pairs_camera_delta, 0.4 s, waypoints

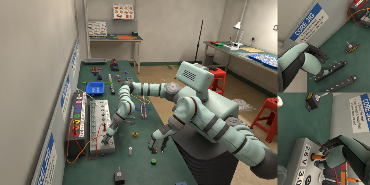R -175 252 1006, -50 70 50, -33 38 -86, 26, tips 13 19 105, 20 59 105, 6 58 105. L 74 216 714, -5 89 45, 93 -13 35, 21, tips 13 -22 105, 20 -56 105, 5 -56 106. Base. Camera 747, 5 -89 -45

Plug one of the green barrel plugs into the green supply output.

R: position x=+81 y=-121 z=-61 grip=-1 thumb thumb_x=+0 thumb_y=+0 thumb_z=+0 index index_x=+0 index_y=+0 index_z=+0 middle middle_x=+0 middle_y=+0 middle_z=+0 | L: thumb thumb_x=-1 thumb_y=+0 thumb_z=+0 index index_x=+0 index_y=-1 index_z=+0 middle middle_x=+0 middle_y=+0 middle_z=+0 | base forward=+0 left=+0 turn_left=+0.0
